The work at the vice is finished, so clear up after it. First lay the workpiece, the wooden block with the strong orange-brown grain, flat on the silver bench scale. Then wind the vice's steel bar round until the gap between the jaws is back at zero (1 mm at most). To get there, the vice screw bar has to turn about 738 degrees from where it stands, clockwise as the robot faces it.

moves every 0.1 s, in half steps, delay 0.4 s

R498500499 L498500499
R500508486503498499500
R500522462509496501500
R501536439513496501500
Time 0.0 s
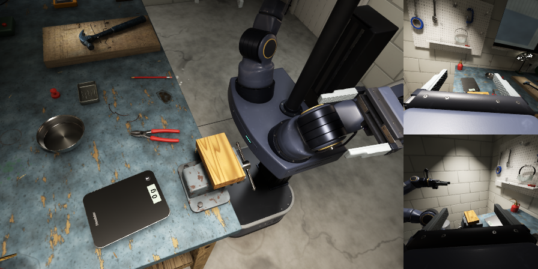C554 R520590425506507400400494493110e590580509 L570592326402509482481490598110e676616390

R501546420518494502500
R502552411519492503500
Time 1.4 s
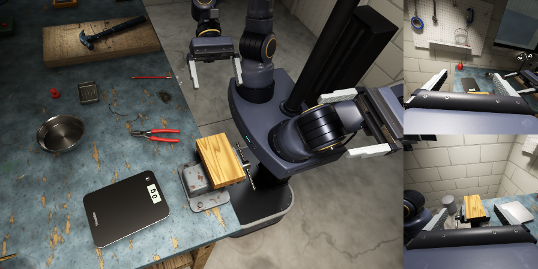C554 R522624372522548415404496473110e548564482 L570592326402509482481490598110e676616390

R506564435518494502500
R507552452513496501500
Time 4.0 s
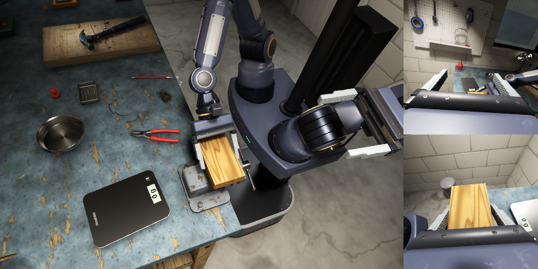C554 R527660341527565430407500464090e524572442 L570592326402509482481490598110e676616390

hold
hold
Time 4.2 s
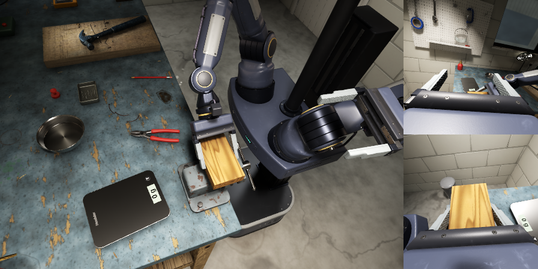C554 R527660341527566429407500464090e524572442 L570592326402509482481490598110e676616390

R499498502
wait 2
R497476501497504501500
R488452497497510501500
R467442489500520500500
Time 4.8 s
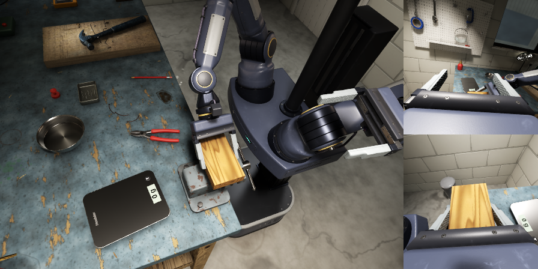C554 R527660341527566430407500464090e524572442 L570592325402509482481490598110e676616390

R445452479500530500500
R426470472500534500500
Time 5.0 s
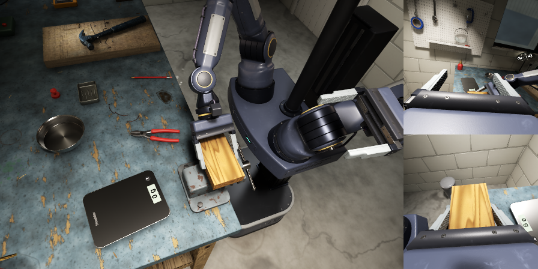C554 R526659341526565429406500465090e525571443 L570592325402509482481490598110e676616390

R418488469500534500500
R412500468500536500500
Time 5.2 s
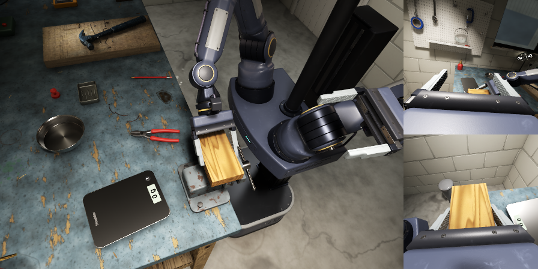C554 R525654341523565428405500469090e527570444 L570592326402509482481490598110e676616390

R413508469500536500500
R413514469500536500500
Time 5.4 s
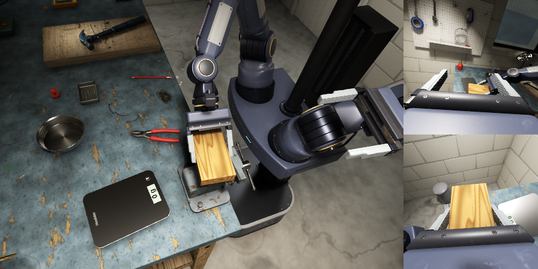C554 R518649338515565426402500480090e531568444 L570592326402509482481490598110e676616390

R415518470499536502500
R417520471499536502500
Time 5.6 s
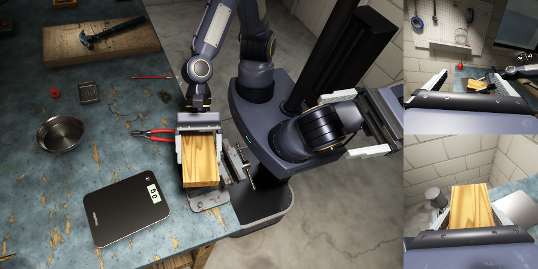C554 R509649334506565425400500493090e532569441 L570592326402509482481490598110e676616390

R418524472499536502500
R417528474500536500500
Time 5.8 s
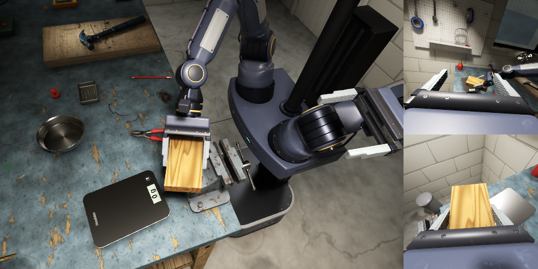C554 R498651330493566425400501509090e532571433 L570592325402509482481490598110e676616390

R421532476500536500500
R423536475500536500500
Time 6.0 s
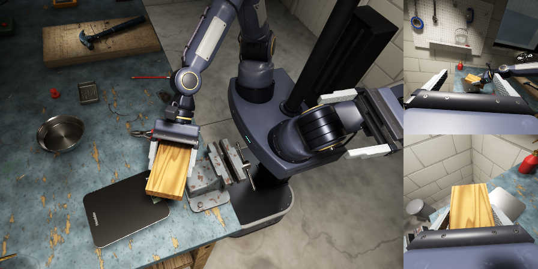C554 R489653327483565426403500522090e533573427 L570592325402509482481490598110e676616390

R425542476499536502500
R428548478499536502500
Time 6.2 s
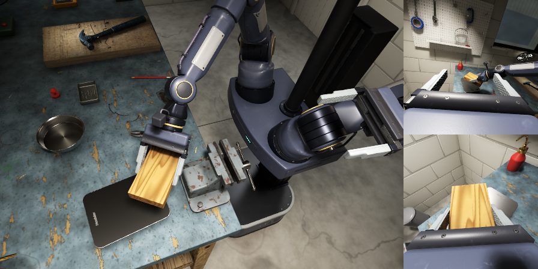C554 R480656323474566429406500535090e534577419 L570592325402509482481490598110e676616390

R435554483500536500500
R445558486500532500500
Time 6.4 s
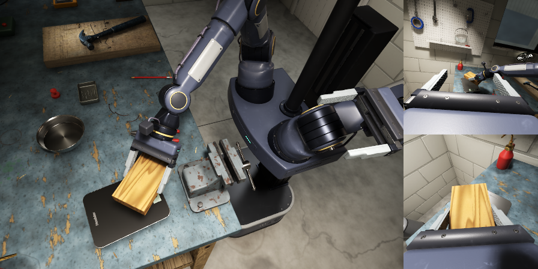C554 R472660321465566433412501547090e536582411 L570592325402509482481490598110e676616390

R456558491499530502500
R472546496499518502500
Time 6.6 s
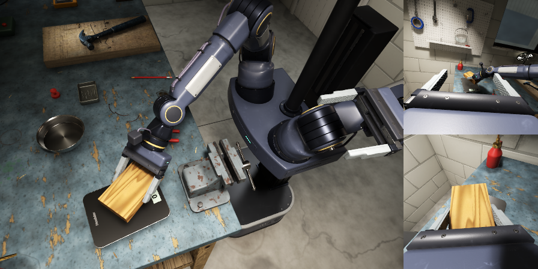C554 R466664319458565437417500555090e537585406 L570592325402509482481490598110e676616390

R488532500
R494518501
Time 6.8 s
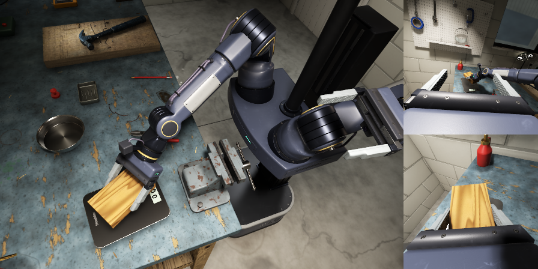C554 R458671316449566444426500568090e542598393 L570592325402509482481490598110e676616390

hold
R501500503
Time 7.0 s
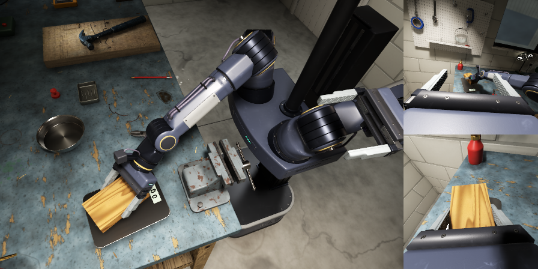C554 R454677315445565448432500573090e543605388 L570592325402509482481490598110e676616390

hold
hold
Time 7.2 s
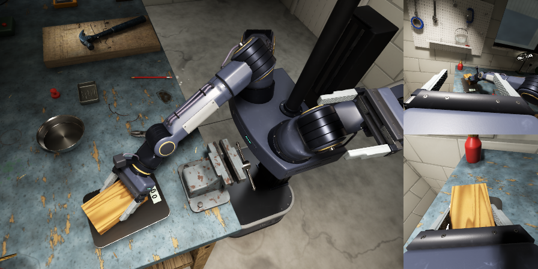C554 R454679315445565448432500573090e542607388 L570592325402509482481490598110e676616390

hold
R500512504
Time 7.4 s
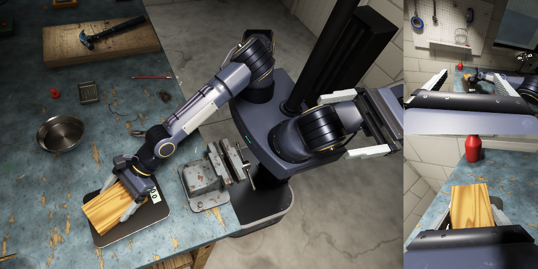C554 R454679315445565448432500573090e542607388 L570592325402509482481490598110e676616390

R500524504
R500528504
R503522502
R502516504
